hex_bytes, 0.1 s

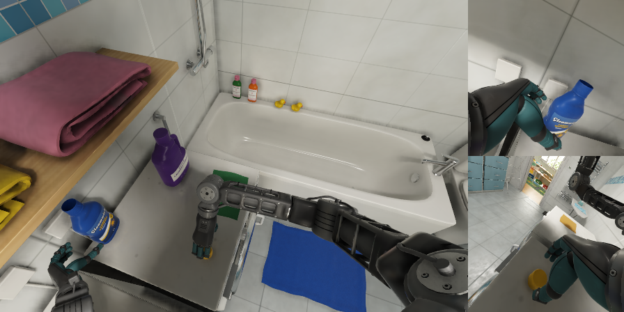R -83 763 190, 1 100 -1, -27 0 -96, 70, tips 15 4 124, 21 90 125, 4 89 125, -12 90 122. L -466 684 153, -1 54 84, 100 0 1, 84, tips 15 3 124, 21 -97 125, 4 -96 125, -12 -97 122. Base. Camera 872, 0 80 59, 100 0 0

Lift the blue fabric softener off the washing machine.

7C18578607FE8037644468008008008008008008008008008008008007D879E7FC82C8477E3208800800800800800800800800800800800800800800800
